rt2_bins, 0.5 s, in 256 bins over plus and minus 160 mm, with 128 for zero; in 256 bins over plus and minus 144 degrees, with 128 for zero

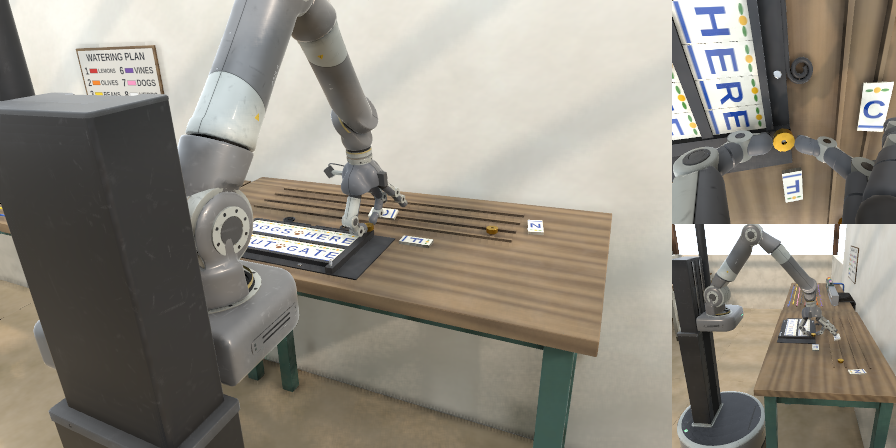R 608 0 890, 12 -2 -99, 98 -13 12, 26, tips 0 -26 158, 30 124 157, 0 23 160, -30 124 157. Base. Camera -440 -504 1382, 80 46 -38, 47 -88 -6

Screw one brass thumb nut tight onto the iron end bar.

0 127 130 128 128 128 174 212 128 129 128 128 128 128 128 128 128 128 128 128 128 128 128
